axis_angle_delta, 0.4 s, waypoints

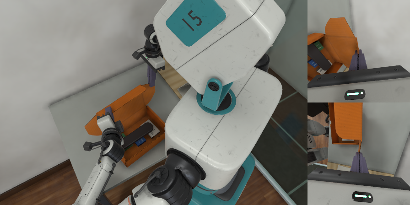R 430 -164 952, -3 17 -99, 93 -36 -9, 2. L 460 79 998, 70 -58 -43, 46 -10 88, 2. Base. Camera -41 384 1847, 37 -43 -82, -80 -60 -4

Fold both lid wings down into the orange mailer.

right position: -0.1 0.1 -0.1; rotation: -0.33 0.49 0.81 0.4; gripper: 0.0
left position: -0.3 0.0 -1.2; rotation: -0.22 -0.98 0.02 17.7; gripper: 0.0
